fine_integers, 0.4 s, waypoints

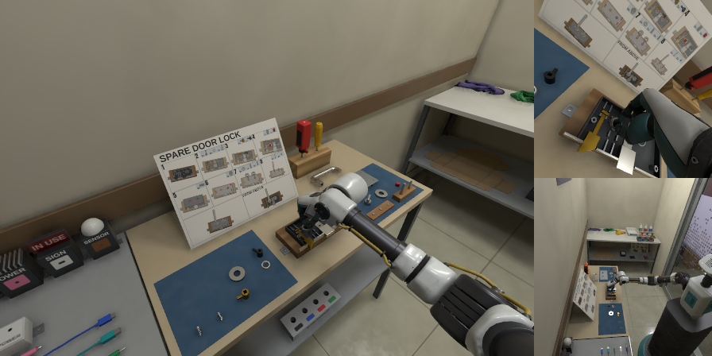R 508 -557 847, 1 2 -100, 97 -25 1, 0, tips 15 37 124, 16 57 125, 6 45 70, -10 40 62, -21 39 56. Base. Camera 234 -66 1452, 52 -59 -61, -76 -65 -3
50831,-55693,84720,-24729,-19200,-344,0,1474,3665,12394,1622,5669,12494,647,4473,7000,-966,3958,6219,-2077,3917,5630,0,0,0

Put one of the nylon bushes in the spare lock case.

50799,-55675,85078,-24724,-19195,-343,640,1504,3155,12412,1502,6104,12518,646,4493,7318,-962,3995,6507,-2077,3917,5830,5,-3,-1
